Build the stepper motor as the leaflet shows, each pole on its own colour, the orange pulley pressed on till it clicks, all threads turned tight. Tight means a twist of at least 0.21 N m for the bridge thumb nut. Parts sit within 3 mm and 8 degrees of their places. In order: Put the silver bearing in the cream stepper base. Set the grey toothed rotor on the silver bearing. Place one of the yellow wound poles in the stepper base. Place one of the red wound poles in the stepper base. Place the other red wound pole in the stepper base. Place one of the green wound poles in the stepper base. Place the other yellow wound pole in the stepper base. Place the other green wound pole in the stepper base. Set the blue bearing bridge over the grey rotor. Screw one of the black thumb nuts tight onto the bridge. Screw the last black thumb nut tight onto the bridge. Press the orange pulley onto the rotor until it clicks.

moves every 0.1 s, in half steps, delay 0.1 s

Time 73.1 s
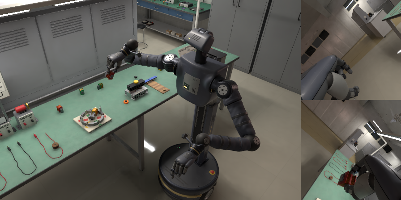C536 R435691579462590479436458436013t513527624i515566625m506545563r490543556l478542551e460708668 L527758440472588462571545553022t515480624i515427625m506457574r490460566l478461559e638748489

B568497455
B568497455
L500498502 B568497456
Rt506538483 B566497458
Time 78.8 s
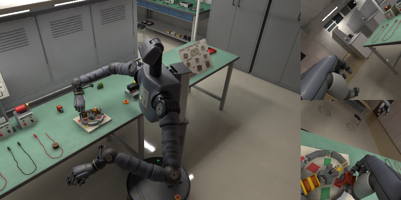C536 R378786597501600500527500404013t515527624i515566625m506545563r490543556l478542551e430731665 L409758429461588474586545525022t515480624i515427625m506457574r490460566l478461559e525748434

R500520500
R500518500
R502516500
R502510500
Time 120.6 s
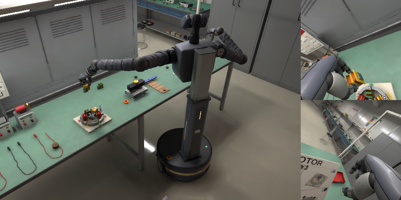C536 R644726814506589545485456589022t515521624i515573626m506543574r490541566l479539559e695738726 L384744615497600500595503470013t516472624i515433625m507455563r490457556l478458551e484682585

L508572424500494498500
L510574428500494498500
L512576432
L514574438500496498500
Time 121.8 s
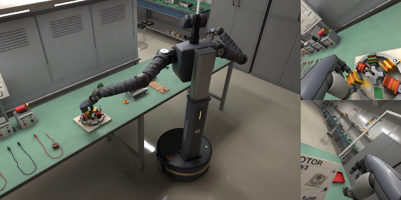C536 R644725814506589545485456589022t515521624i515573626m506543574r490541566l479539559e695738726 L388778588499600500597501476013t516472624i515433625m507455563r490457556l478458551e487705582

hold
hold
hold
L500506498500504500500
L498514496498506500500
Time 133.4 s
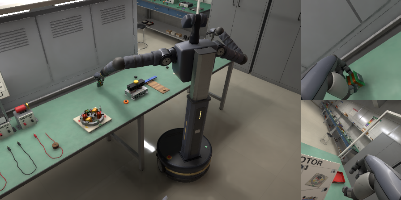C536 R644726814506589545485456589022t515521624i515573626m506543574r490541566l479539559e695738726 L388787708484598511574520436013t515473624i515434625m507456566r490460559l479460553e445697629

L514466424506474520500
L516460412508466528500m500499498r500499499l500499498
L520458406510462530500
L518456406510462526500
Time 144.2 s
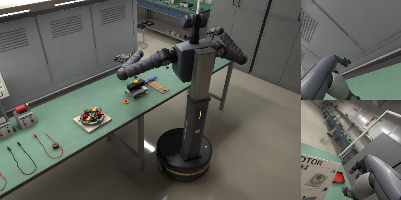C536 R644726814506589545485456589022t515521624i515573626m506543574r490541566l479539559e695738726 L433758738455589506582544463096t515509624i523397625m506396626r490460565l479461559e447733649

L506500542498526496500t500486501i500513501m500511500
L512502552498544496500t500488500i500511500m500511500
L516504554500556498500t500487500i500510500m500512500
L524508554502564500500t500487500i500509500m500512500
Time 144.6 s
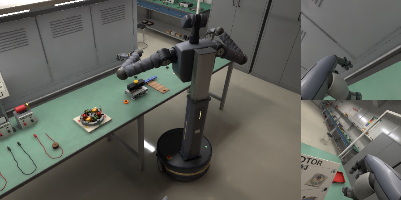C536 R644726814506589545485456589022t515521624i515573626m506543574r490541566l479539559e695738726 L436759749461590517568541440062t515490625i524414626m506413626r490460565l479461559e447731648

L530510552504566504500t500491500i500511500m500512500
L534514546504566510500t500498500i500509500m500505500
L540516542502566514500t500498500m500505500
L546520536496564518500t500497499i500502499m500503499
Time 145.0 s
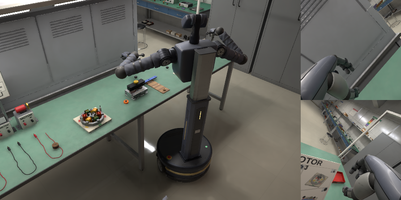C536 R644726814506589545485456589022t515521624i515573626m506543574r490541566l479539559e695738726 L444762760468588536529545415043t515482625i524425626m506423626r490460566l479461559e445726643

L550520530492562520500t501500500m500502500
L550520524488562520500t501500500m500501500
L552522518484562520500
L554522510484562522500
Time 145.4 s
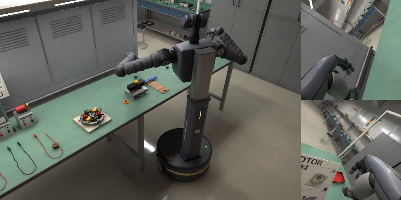C536 R644726814506589545485456589022t515521624i515573626m506543574r490541566l479539559e695738726 L455766765473587541480537409041t516481624i524425625m506425625r490460566l479461559e444722647

L554522504486560522500t499500500
L552520498486558522500
L550520492486558522500
L550520486484560522500
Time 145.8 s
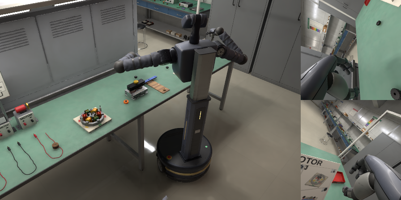C536 R644726814506589545485456589022t515521624i515573626m506543574r490541566l479539559e695738726 L465770766476587543442523422040t515481624i524425625m506425625r490460566l479461559e443718651

L550520482484560524500
L548518480486560524500
L546516476484560522500
L542516474478560520500
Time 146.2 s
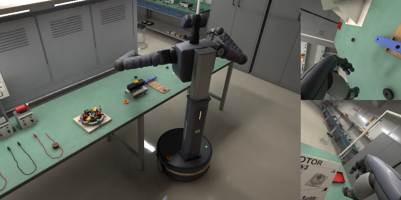C536 R644726814506589545485456589022t515521624i515573626m506543574r490541566l479539559e695738726 L477775761480588543409500459040t515481624i524425625m506425625r490460566l479461559e442718658

L538514476472558518500
L534512474470556516500e506500558
L532510472468556512500
L530510470468556508500
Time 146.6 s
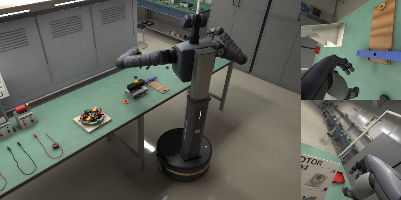C536 R644726814506589545485456589022t515521624i515573626m506543574r490541566l479539559e695738726 L485778754486594530401484504040t515481624i524425625m506425625r490460566l479461559e444719670

L528510470468558506500
L524510470470558502500
L524510470470556498500
L522508470472554496500
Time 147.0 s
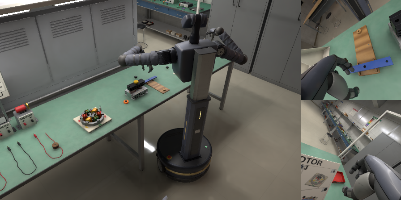C536 R644726814506589545485456589022t515521624i515573626m506543574r490541566l479539559e695738726 L491781747494599512413489549040t515481624i524425625m506425625r490460566l479461559e448721684

L518506470478548494500
L516506470484534494500e510502522
L514506472490522496500
L508502484
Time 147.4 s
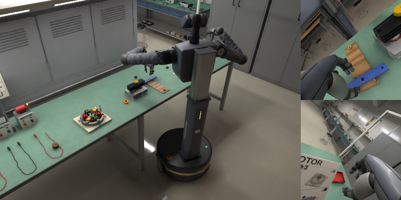C536 R644726814506589545485456589022t515521624i515573626m506543574r490541566l479539559e695738726 L495782741500600501429499571040t515481624i524425625m506425625r490460566l479461559e451723689

hold
hold
L498520498
L498540496
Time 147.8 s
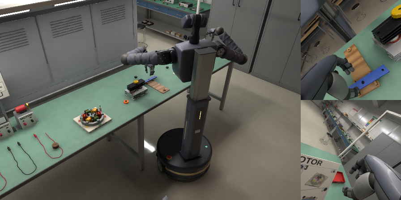C536 R644726814506589545485456589022t515521624i515573626m506543574r490541566l479539559e695738726 L495784739500600500431500572040t515481624i524425625m506425625r490460566l479461559e451723689

L498548496
L500548498498498500500
L500544500
L500538500
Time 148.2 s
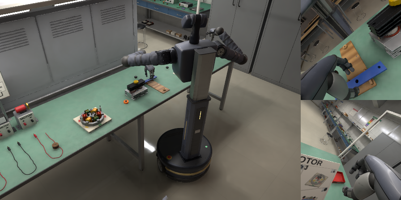C536 R644726814506589545485456589022t515521624i515573626m506543574r490541566l479539559e695738726 L495793738500600499430501572040t515481624i524425625m506425625r490460566l479461559e452727689

L500528500
L500518500
L500508500
hold
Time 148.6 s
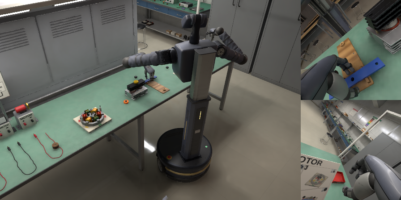C536 R644726814506589545485456589022t515521624i515573626m506543574r490541566l479539559e695738726 L495798739500600499430501572040t515481624i524425625m506425625r490460566l479461559e454730690

hold
L500500500t500496500i500503501m500504500
L500502500t500495500i500504501m500505500
Lt500495500i500505500m500505500
Lt500496500i500506500m500505500
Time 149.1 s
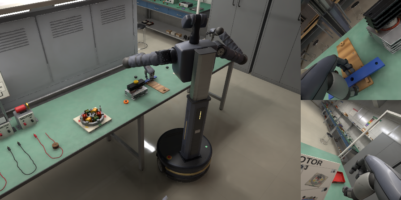C536 R644726814506589545485456589022t515521624i515573626m506543574r490541566l479539559e695738726 L495799739500600499430500572033t515477624i524429626m506429625r490460566l479461559e454730690

Lt500496500i500506500m500505500
Lt500496500i500506500m500505500
Lt500501500i500506500m500503500
Lt501491498i499505498m500504498
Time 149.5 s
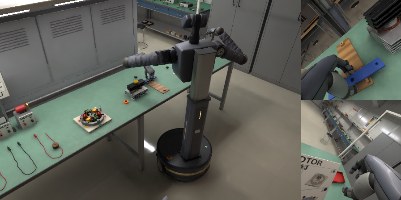C536 R644726814506589545485456589022t515521624i515573626m506543574r490541566l479539559e695738726 L495799739500600499430500572025t515475625i524435626m506434626r490460566l479461559e454730690

Lt502480494i499508497m500507496r500500497l500499498
Lt503472491i498511496m500510495l501500497
Lr500500497l501500497
L500496498i498513496m499512496r500500497l501499498
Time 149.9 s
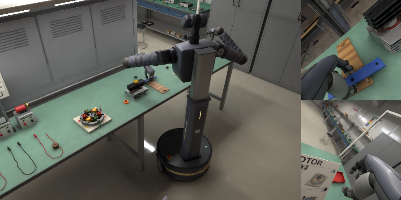C536 R644726814506589545485456589022t515521624i515573626m506543574r490541566l479539559e695738726 L495799739500600499430500572022t515473624i524435625m506435625r490460563l479461557e454730690

L500490500l500500498
L500482500r500500497l500500498
L500470500
L496458500r500499497l500499498e490476496
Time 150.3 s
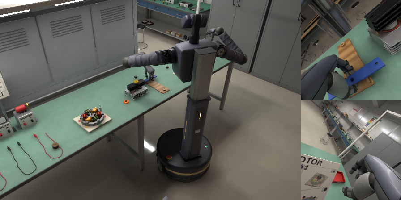C536 R644726814506589545485456589022t515521624i515573626m506543574r490541566l479539559e695738726 L495795739500600499430500572022t515473624i524435625m506435625r490460559l479461554e453729689

L472454500502496502500e484470488
L446454500504488502500e476468470
L426448498508468502500r500499499l500499498
L414438494512448504500
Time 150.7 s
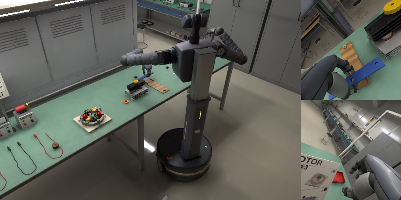C536 R644726814506589545485456589022t515521624i515573626m506543574r490541566l479539559e695738726 L485784739498600503422497563022t515473624i524435625m506435625r490459557l478459552e448722683

L412436488514440504500
L414436486514442506500r500499499l500499500
L414434484514442506500
L416434480516442504500
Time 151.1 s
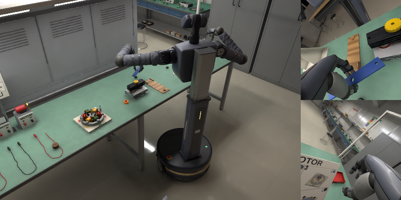C536 R644726814506589545485456589022t515521624i515573626m506543574r490541566l479539559e695738726 L465770736491599511403489521022t515473624i524435625m506435625r490458556l478458551e442713663

L418436476516444504500
L418436472516446504500
L418436468514448504500
L420436464514450504500
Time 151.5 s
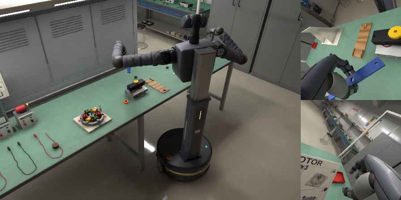C536 R644726814506589545485456589022t515521624i515573626m506543574r490541566l479539559e695738726 L446756731482597517403486478022t515473624i524435625m506435625r490458556l478458551e441705644

L422438462512450504500
L428442462510452502500
L456464474506472500500
L486488492502492500500
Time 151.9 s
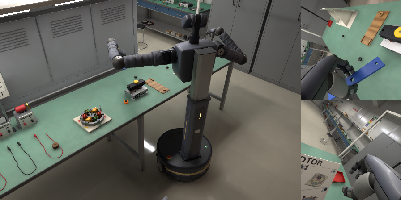C536 R644725814506589545485456589022t515521624i515573626m506543574r490541566l479539559e695738726 L432744723475595518415488448022t515473624i524435625m506435625r490458556l478458551e444700631

hold
hold
L500500500
hold
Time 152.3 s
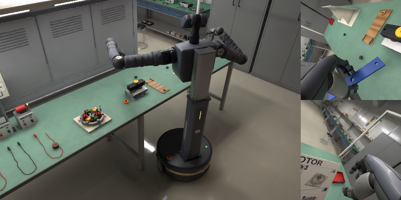C536 R644726814506589545485456589022t515521624i515573626m506543574r490541566l479539559e695738726 L432744724475595518415488448022t515473624i524435625m506435625r490458556l478458551e444700631

L484486486502488500500
L452462468506470498500
L430446450508456496500
L426444440508454496500
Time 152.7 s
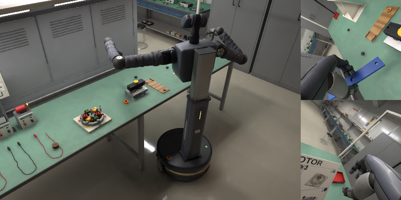C536 R644726814506589545485456589022t515521624i515573626m506543574r490541566l479539559e695738726 L424739719474595516424490436022t515473624i524435625m506435625r490458556l478458551e445698627

L428448436508454498500e520490454
L430450434508454498500
L434454428506456498500t501475491r499499500
L436460422506458500500
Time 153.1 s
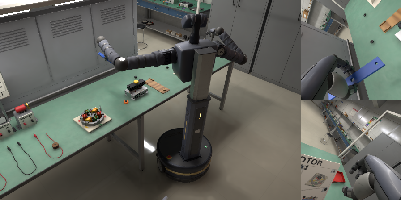C536 R644726814506589545485456589022t515521624i515573626m506543574r490541566l479539559e695738726 L407727702471595512455497411022t515473624i524435625m506435625r490458556l478458551e452695614

L440466418506460500500
L444470412506460500500
L448478408506460500500
L452488404506462500500
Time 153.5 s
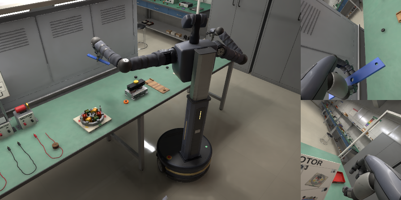C536 R644726814506589545485456589022t515521624i515573626m506543574r490541566l479539559e695738726 L394721683468595507484502401022t514472624i524435625m506435625r490457556l478458551e458692605

L458498402504462500500
L464506400504462502500
L472516398504464500500
L478526398504466496500
